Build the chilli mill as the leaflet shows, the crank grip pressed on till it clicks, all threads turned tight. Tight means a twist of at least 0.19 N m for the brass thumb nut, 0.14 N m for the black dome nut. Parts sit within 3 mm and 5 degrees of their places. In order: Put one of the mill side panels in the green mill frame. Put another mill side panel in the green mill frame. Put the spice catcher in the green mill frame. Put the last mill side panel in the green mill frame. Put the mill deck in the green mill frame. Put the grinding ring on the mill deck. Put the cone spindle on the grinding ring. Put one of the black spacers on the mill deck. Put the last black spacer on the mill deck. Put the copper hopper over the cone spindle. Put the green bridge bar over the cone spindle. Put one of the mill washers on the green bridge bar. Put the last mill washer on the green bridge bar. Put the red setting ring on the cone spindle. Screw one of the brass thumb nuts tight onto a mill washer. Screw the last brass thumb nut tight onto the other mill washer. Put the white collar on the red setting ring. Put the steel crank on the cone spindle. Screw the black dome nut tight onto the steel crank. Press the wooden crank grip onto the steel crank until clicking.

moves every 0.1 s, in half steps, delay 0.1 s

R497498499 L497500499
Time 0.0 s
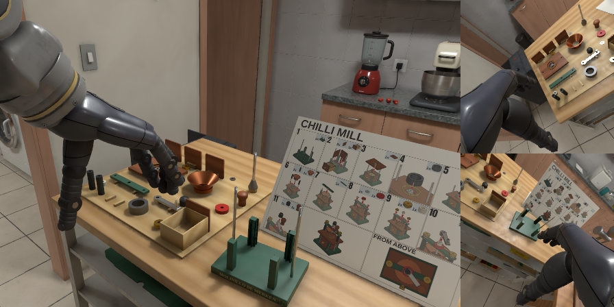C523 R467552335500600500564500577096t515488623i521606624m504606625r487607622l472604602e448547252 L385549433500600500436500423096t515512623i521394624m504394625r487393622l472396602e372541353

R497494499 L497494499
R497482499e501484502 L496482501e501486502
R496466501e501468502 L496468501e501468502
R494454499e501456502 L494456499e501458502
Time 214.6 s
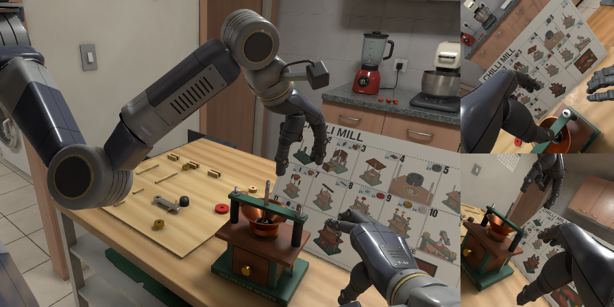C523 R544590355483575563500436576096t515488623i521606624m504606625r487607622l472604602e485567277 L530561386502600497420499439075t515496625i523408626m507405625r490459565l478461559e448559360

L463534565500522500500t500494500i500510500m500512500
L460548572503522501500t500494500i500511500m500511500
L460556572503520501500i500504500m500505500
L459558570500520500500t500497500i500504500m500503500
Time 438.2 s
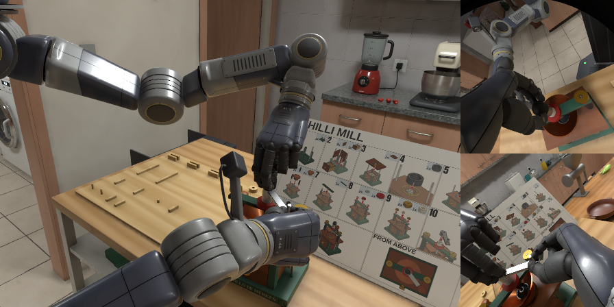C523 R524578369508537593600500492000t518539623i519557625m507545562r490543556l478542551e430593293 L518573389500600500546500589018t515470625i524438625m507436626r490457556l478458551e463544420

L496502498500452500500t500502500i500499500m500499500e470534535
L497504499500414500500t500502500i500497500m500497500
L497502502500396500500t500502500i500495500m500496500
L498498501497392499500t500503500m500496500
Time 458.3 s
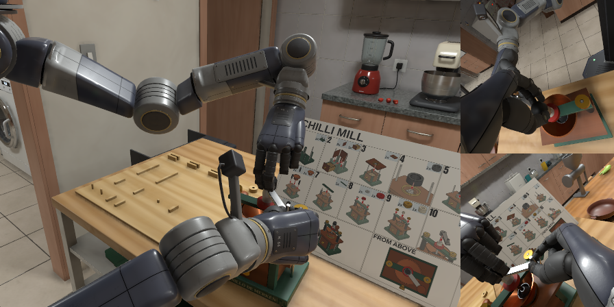C523 R524578369508537593600500492000t516539624i516556625m507545562r490543556l478542551e430593293 L518573389500600501539499592017t520469624i524437625m506436624r490458557l479460552e461549420

Lr500498499l500499499
hold
L500500500500500500500
hold
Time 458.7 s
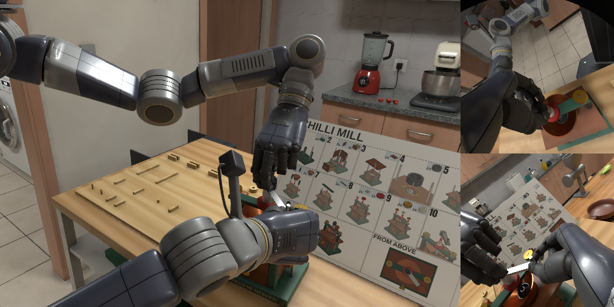C523 R524578369508537593600500492000t516539624i516556625m507545562r490543556l478542551e430593293 L518573389500600500545499589017t520468624i524437625m506436624r490457556l478458551e463544420

hold
hold
hold
L502498496t495495499i500502500m501503499
L505498492497492499500t500499500i500501500m500501500
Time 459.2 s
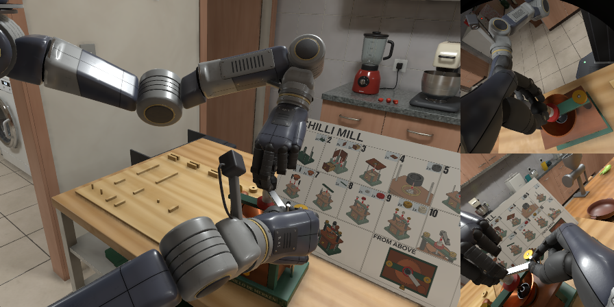C523 R524578369508537593600500492000t516539624i516556625m507545562r490543556l478542551e430593293 L518573389500600501545499589017t519468624i524437625m506435625r490457556l478458550e463545420

L505498492497452499500t500501500i500499500m500499500
L502498496500412500500t499502500i500497500m499497500
L499498498498396501500t498502500i500497500m500496500
L497498499497394499500m500498500
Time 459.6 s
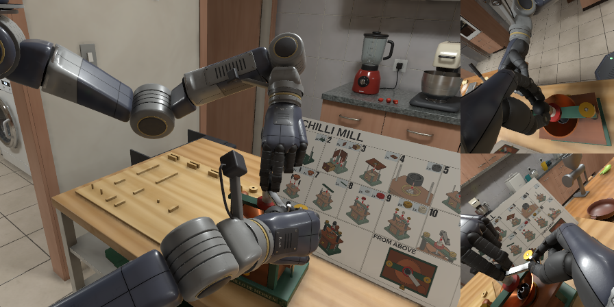C523 R524578369508537593600500492000t516539624i516556625m507545562r490543556l478542551e430593293 L519573388500600501501499600022t519472625i524435625m506433625r490457556l478458550e457553423

L497498499498392501500t500500499
L497498499498392501500m500501500
L497498499500392500500
L499498498500392500500
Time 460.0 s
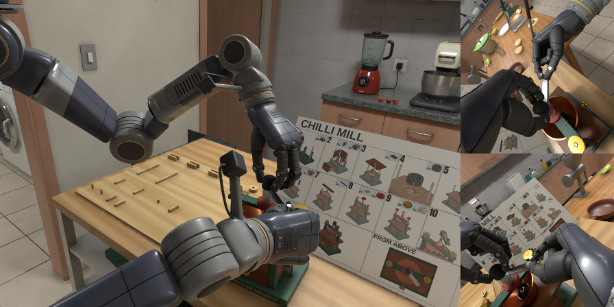C523 R524578369508537593600500492000t516539624i516556625m507545562r490543556l478542551e430593293 L519573389500600500427500568025t519473624i524434625m506432625r490457556l478458550e445568424

L499498498500394500500
L499500498500394500500
L499500498501392502500e522496463
L499500498501394502500t496502501i499503501m501503501r500503510l501503509
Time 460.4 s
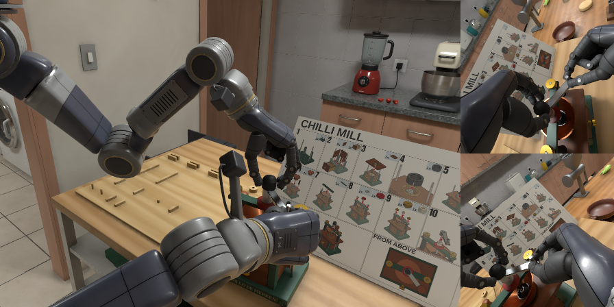C523 R524578369508537593600500492000t516539624i516556625m507545562r490543556l478542551e430593293 L519573388500600499400500493025t519473624i524434625m506433625r490457556l478458550e442574417

L499500498501404502500t497498500i499501500m501500500
L500500500501414502500t498493499i499502499m500502499r500502506l500501505
L498500501501432502500t500486497i499505498m500505498r500499498l500499498e529484447
L497500499501466502500r500500497l501500497
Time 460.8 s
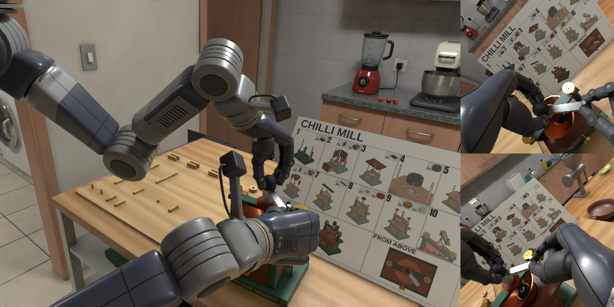C523 R524578369508537593600500492000t516539624i516556625m507545562r490543556l478542551e430593293 L519573388501600500428500431022t515473624i523436625m506435624r490460564l479461558e449571408

L498500501501510502500r500500497l501499498
L499500503500560500500i500505499r500500497l501499498
L499500503500594500500l500499498
L499498503500608500500i500503499r500500497l500500498
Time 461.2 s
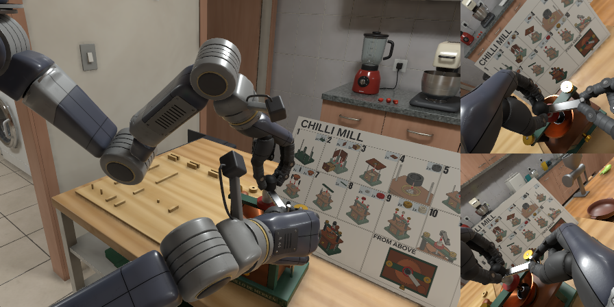C523 R524578369507537593600500492000t516539624i516556625m507545562r490543556l478542551e430593293 L519573388500600500415500448019t516471624i523437625m506436624r490459560l479460554e448572407

L499498503500610500500
L499500503499610498500t497490497r500499498l500499498
L499498503499610498500
L501498502499610498500
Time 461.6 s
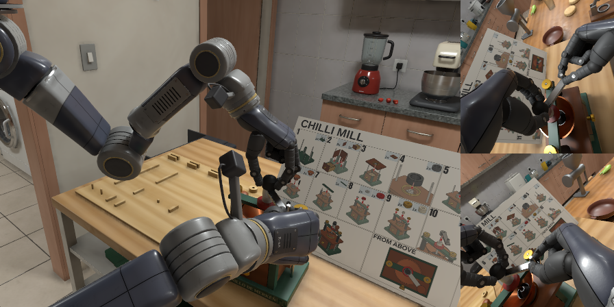C523 R524578369508537593600500492000t516539624i516556625m507545562r490543556l478542551e430593293 L518573388499600500404499527019t518470624i524437624m506436624r490459557l479459552e442575416

L501498502499610498500t496491498r499499499l500499499
L501498502499610498500
L503500501499610498500
L502500499497610499500t493491497i499504499r500499499
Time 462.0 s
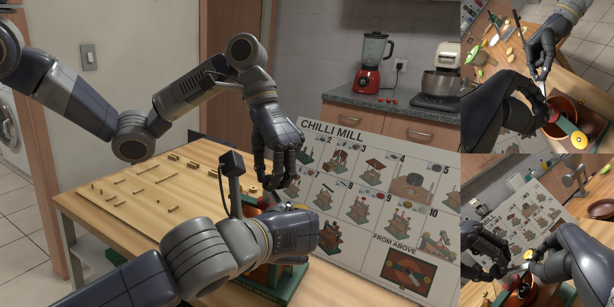C523 R524578369508537593600500492000t516539624i516556625m507545562r490543556l478542551e430593293 L518573388500600501454499589019t519470624i524437624m506436624r490458556l478458551e447567422

L502498499498610501500
L503500498500608500500
L501500497499594498500t493492497e552416477
Rt495517493i504479490 L496498498497552499500t496495498i500504499m500501499
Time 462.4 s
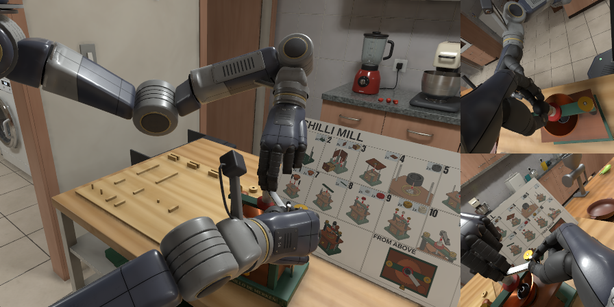C523 R524578369508537593600500492000t516539624i516556625m507545562r490543556l478542551e430593293 L519573388500600501533499594019t516471624i523436625m506437624r490457556l478458551e460550421

Lt496493498i500505499
L497498499500502500500t496491498m500502499
Lm500503499
Lt498494499i499502500m500502500
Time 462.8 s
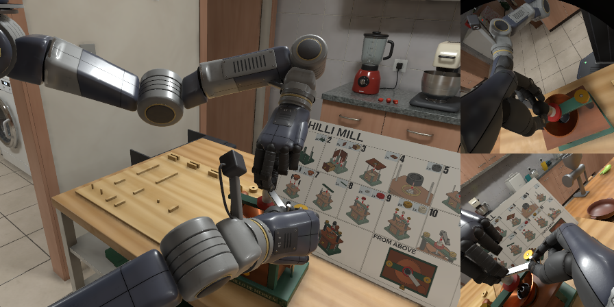C523 R524578369508537593600500492000t516539624i516556625m507545562r490543556l478542551e430593293 L519573388500600500546500589020t515471624i524437625m506436624r490457556l478458551e463544419

L499498498500498500500t500499500i500501500m500501500
L499498498500484500500t500501500i500499500m500499500
L500498500500446500500t500502500i500497500m500497500
L498500501500414500500
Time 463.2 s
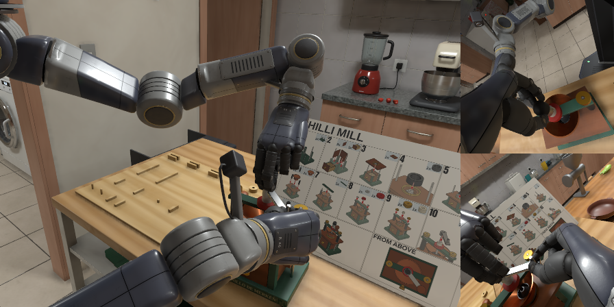C523 R524578369507537593600500492000t516539624i516556625m507545562r490543556l478542551e430593293 L519573388500600500536500593022t515473624i524436625m506435624r490457556l478458551e462545420

L497500502498402501500m500499500e443574530
L497498502498400501500r500500501
L498498501500400500500
L499498498500400500500
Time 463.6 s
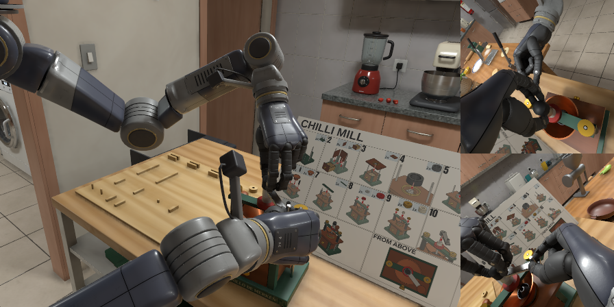C523 R524578369507537593600500492000t516539624i516556625m507545562r490543556l478542551e430593293 L519573388500600500472500596025t515474624i524434625m506433624r490457556l478458551e451561426

L499500498498400501500t500501500i500499500m500499500r500501502l501502502
L498500501498400501500l500501503
L497500499500400500500i500499500l500501502
L497500499500400500500i500499500r500500502l500500502
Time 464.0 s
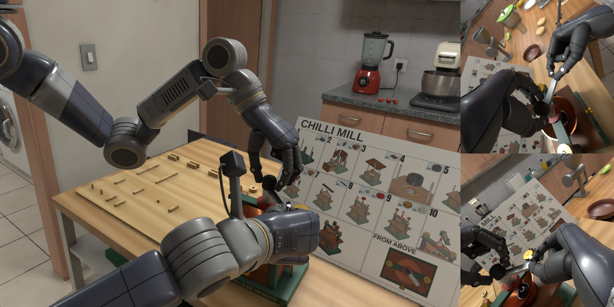C523 R524578369507537593600500492000t516539624i516556625m507545562r490543556l478542551e430593293 L519573389500600500409500541027t515475624i524433625m506433624r490458558l478459553e442571423

L499500498501400502500m500499501
L500500500501400502500i500499500r500500502
L500500500501400502500r500500502l500500502
L498500501501408502500t500495500i500504500m500505500r500502506l501502505
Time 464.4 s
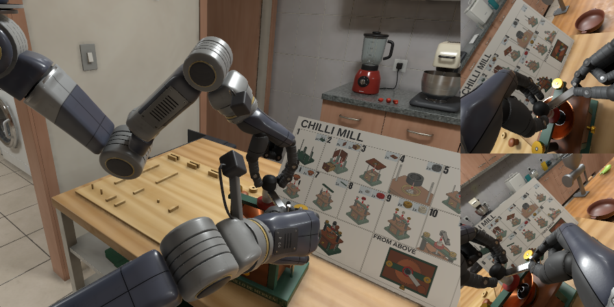C523 R524578369508537593600500492000t516539624i516556625m507545562r490543556l478542551e430593293 L519573388500600500406500467028t515475624i524432625m506432625r490458560l478459555e444573415

L498500501500438500500
L498498501500464500500i500504500
L498500501501474502500t501496499i499500500m500500499
L500498500501478502500t502492498i499501500m500501499r500500497l500499498
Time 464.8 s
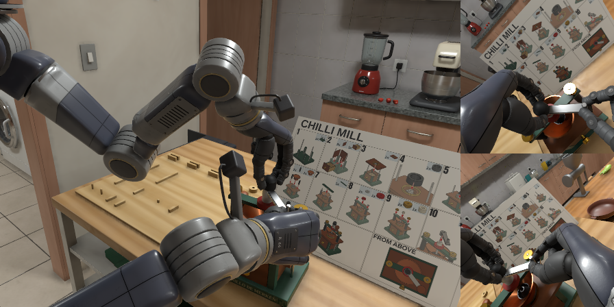C523 R524578369508537593600500492000t516539624i516556625m507545562r490543556l478542551e430593293 L519573388501600500429500430022t514473625i524436625m506436625r490460566l479461559e450570407

L503496501500478500500t502490497i499502499m500502498l501500497e499510437
L501500502500476500500t502490497m500503499r500500497l501500497e488520409
L498502501500476500500i500502499r500500497l501499497e491510424
L499502503500476500500r500500497l501500497e495500442
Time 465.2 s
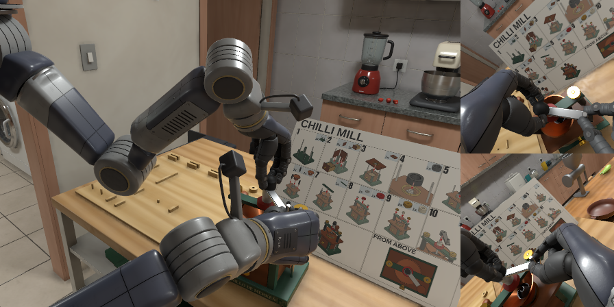C523 R524578369508537593600500492000t516539624i516556625m507545562r490543556l478542551e430593293 L519573388500600500442500418020t513471624i523436625m506437624r490460563l479461556e450571395

Lr500500497l500500498
L501502502501500502500r500500497l500500498
L499502503501530502500t504491498l500499498
L499500503500564500500r500499498
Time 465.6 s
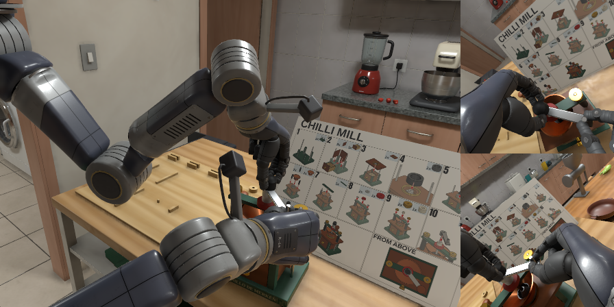C523 R524578369508537593600500492000t516539624i516556625m507545562r490543556l478542551e430593293 L519573388500600500446500416020t513471624i523436625m506437624r490460559l479461553e449571388

L501500502500580500500l500499499
L501500502500584500500t501489497i500504499m500503499r500499498l500499499
L500500500499584498500t499489497r499499499
L500500500499580498500
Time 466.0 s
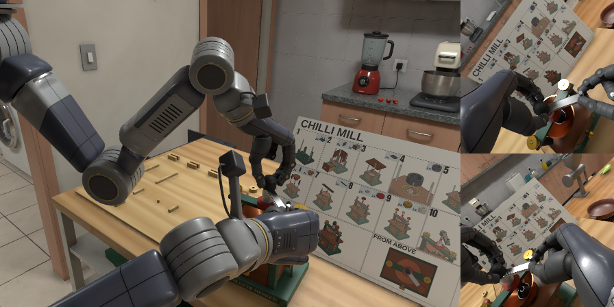C523 R524578369508537593600500492000t516539624i516556625m507545562r490543556l478542551e430593293 L518573388499600500408499461019t516471624i524436625m506437624r491459557l479459552e444577395

L500500500499554498500r499499499l500499499
L500500500499522498500
Lt497490498r500498499
hold
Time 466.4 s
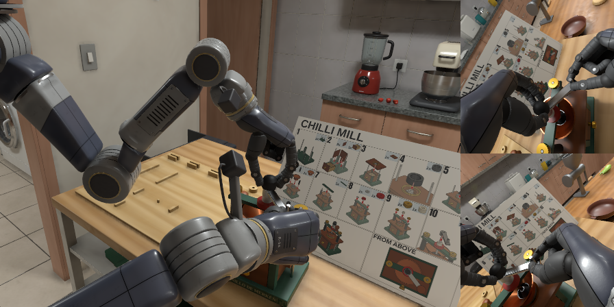C523 R524578369507537593600500492000t516539624i516556625m507545562r490543556l478542551e430593293 L519573388500600500400500492019t516471624i524436625m506437624r490458556l478458551e442578399

Lt497492498
L500500500500498500500t499496499i500502500m500501500r500501500
R499510503 L500500500500494500500t501500500i500499500m500499500
L500502500500478500500t500502500i500498500m500498500
R498512504 L500502500500458500500t500503500i500496500m500496500
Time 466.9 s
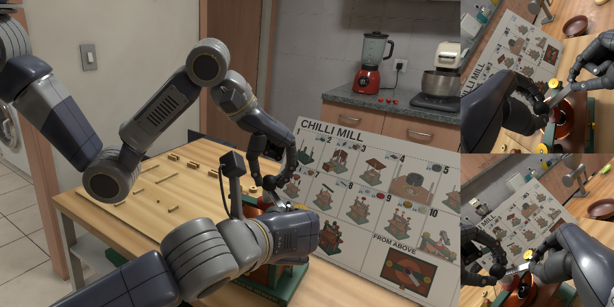C523 R524578369507537593600500492000t516539624i516556625m507545562r490543556l478542551e430593293 L519573388500600500401500488021t516472624i524435625m506437624r490458556l478458551e442578399

R498514504 L498500501500448500500t500503499i500496500m500496500
L498500501500446500500
Rt494517493 L498502501500446500500i500499500
L498500501501448502500t500501500i500499500m500498500r500501504l501502502
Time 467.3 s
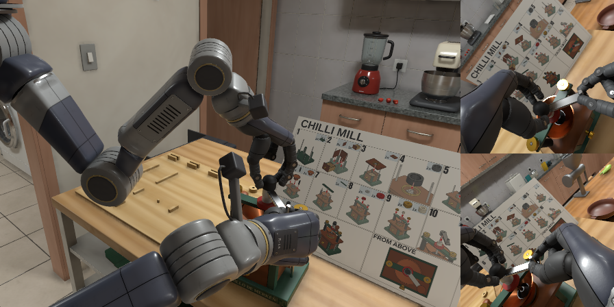C523 R524578369508536593600500492000t516539624i516556625m507545562r490543556l478542551e429593293 L519573388500600500413500451028t516475624i524431625m506433624r490458556l478458551e443577395

L500500500501448502500t499501501m500497501l501502505
L498500501500448500500r500501507l500501504
L498500501500466500500i500499501l500501502
L498500501500488500500m500499500r500500504l500500503
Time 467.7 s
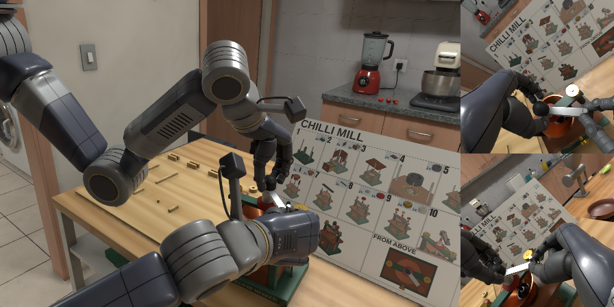C523 R524578369508536593600500492000t516539624i516556625m507545562r490543556l478542551e429593293 L519573388500600500435500424031t516477624i524430625m506430625r490459561l479460555e447574390

Li500499500r500500502
Lr500500502l500500503
hold
Lr500500501
L501500502l501500501
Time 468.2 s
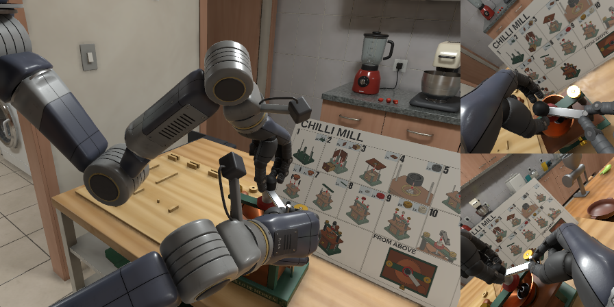C523 R524578369508536593600500492000t516539624i516556625m507545562r490543556l478542551e429593293 L518573388500600500439500421032t515477625i524429625m506429625r490460566l478461558e448573389

L501502502
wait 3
L498498501
L497498502t500495500i500503500m500504500
L497498502i500504500
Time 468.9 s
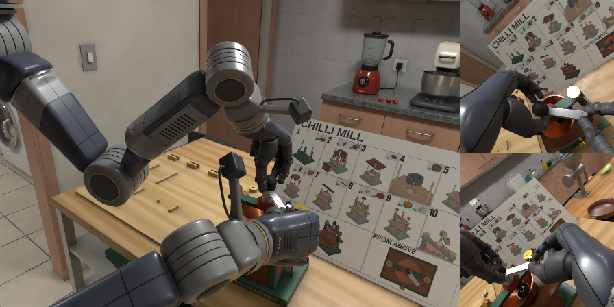C523 R524578369508536593600500492000t516539624i516556625m507545562r490543556l478542551e429593293 L519573388500600500439500421032t515477625i524429625m506429625r490460566l479461559e448573389

Lt500495500i500504500m500505500
Lt499500500i500504500m500505500
Li500504500m500505500
Li500504500m500505500
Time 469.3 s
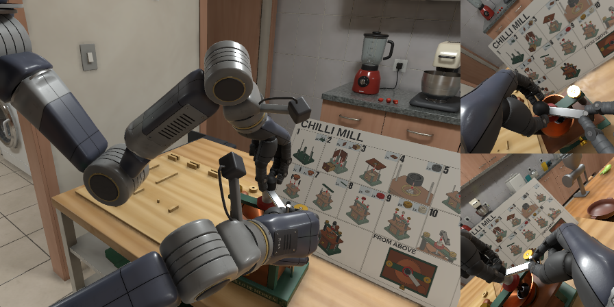C523 R524578369508536593600500492000t516539624i516556625m507545562r490543556l478542551e429593293 L518573388500600500439500421024t515473625i524434625m506435625r490460566l479461559e447573389

Rt493517493 Li500504500m500505500
Li500505500m501500500
Lt500494499i499501500m500501499
Lt501485496i499504498m500505497r500500498l500500499
Lt502479494i498507497m499509496r500500497l500500497
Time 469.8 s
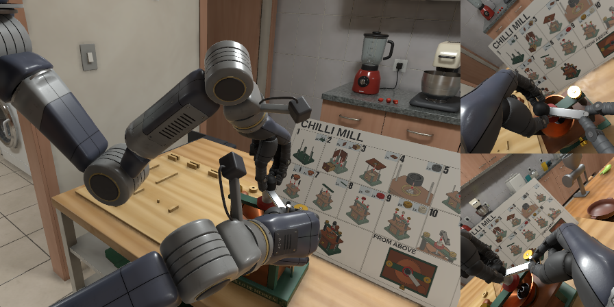C523 R524578369508536593600500492000t516539624i516556625m507545562r490543556l478542551e429593293 L519573389500600500439500421021t515473625i524437626m506438625r490460566l479461559e448573389

Lt502481494i499508497
Lt502482495i498509498r500500497
Lm500509497r500500497l501499498
L499498503500506500500i498509497l501499498
L499498503500522500500r500500497l500499498
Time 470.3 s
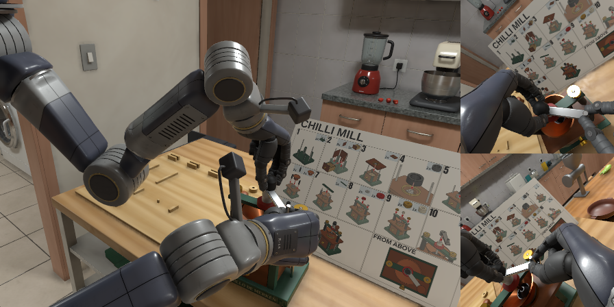C523 R524578369508536593600500492000t516539624i516556625m507545562r490543556l478542551e429593293 L518573388500600500439500421018t515471624i524437625m506439625r490460562l479460556e447573389

L498498501500538500500
L500498500500544500500t500482494r500499497l500500498
L500498500500544500500t499481494i499510497l500499498
L500498500499544498500t498478493i499511497m500509496r500499498
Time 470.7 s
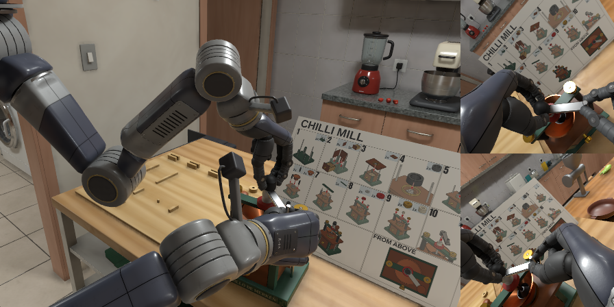C523 R524578369508536593600500492000t516539624i516556625m507545562r490543556l478542551e429593293 L518573389500600500422500438018t517472624i524437625m506440625r490459559l479459553e445576392

L500498500499546498500t498476492i498513496m500510495l500499498
L500498500500546500500t498475491m500511494r499499499
L500498500498544501500t498476491
L500498500497544499500t497476491r499499499
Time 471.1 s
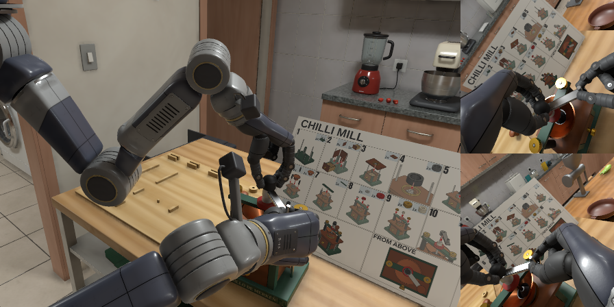C523 R524578369508536593600500492000t516539624i516556625m507545562r490543556l478542551e429593293 L518573389500600501405500468017t518471624i524437625m506440625r490458557l478458551e442578396

L499498498499546498500
L497498499500546500500
L499498498500544500500
L499498498500544500500
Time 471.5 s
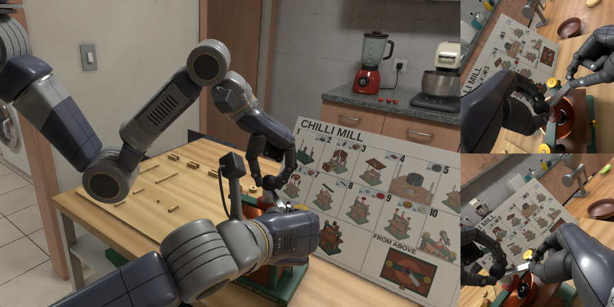C523 R524578369508536593600500492000t516539624i516556625m507545562r490543556l478542551e429593293 L518573389500600500400500502017t518470624i524437626m506439625r489458556l478458551e441578400

L497498499500546500500t496477492i498514495r500499500
L497498499500546500500
L497498499497542499500
L497498499497526499500t494478492
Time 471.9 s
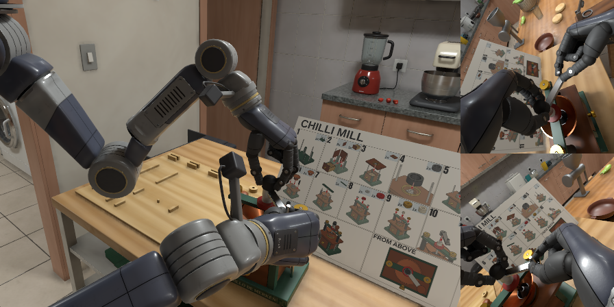C523 R524578369507536593600500492000t516538624i516556625m507545562r490543556l478542551e429593294 L519573389500600501406500535017t519470624i524437626m506439625r490457556l478458551e443577403

L498498501500510500500t496481494i497511496m500511495
Lt497479493i497512496m500512495
Lt497478492i497513495m500513494
hold
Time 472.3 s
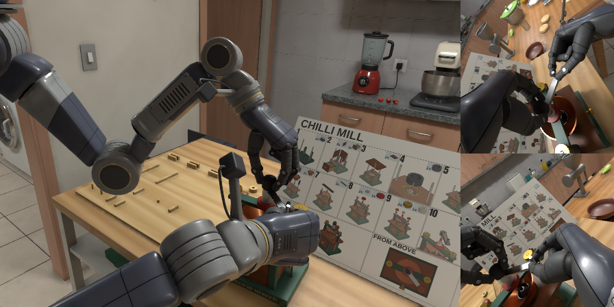C523 R524578369508536593600500492000t516539624i516556625m507545562r490543556l478542551e429593294 L519573388500600500411500546017t515470624i524437625m506439625r490457556l478458551e443577404

hold
Lt498488497i499507498m500507497
Lt500500501i500500501m499500500
Lt500502500i500498500m500498500
Lt500503500i500497500m500497500
Lt499503499i500497499m500496499
